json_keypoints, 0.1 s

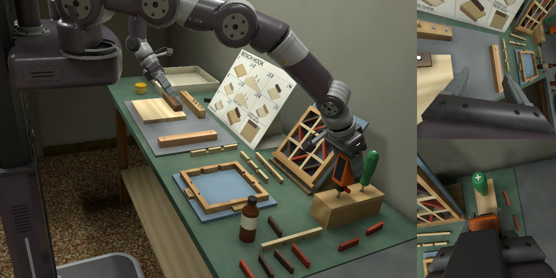R 651 -459 168, 49 0 -87, 1 -100 1, 46. L 389 210 153, 44 -54 -72, -31 -84 45, 75. Base. Camera -39 -1045 637, 38 80 -45, 91 -40 6
{"right": {"points": [591.7, -459.5, 272.8, 650.6, -426.2, 168.3, 651.4, -492.5, 168.7]}, "left": {"points": [336.3, 275.3, 238.4, 374.3, 170.3, 173.9, 403.3, 249.6, 131.2]}, "base": [0.0, 0.0, 0.000]}

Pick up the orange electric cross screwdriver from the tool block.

{"right": {"points": [592.0, -459.8, 276.0, 650.8, -431.6, 171.5, 651.6, -487.8, 171.9]}, "left": {"points": [336.3, 275.5, 238.3, 374.3, 170.4, 173.9, 403.3, 249.7, 131.2]}, "base": [0.0, 0.2, 0.000]}
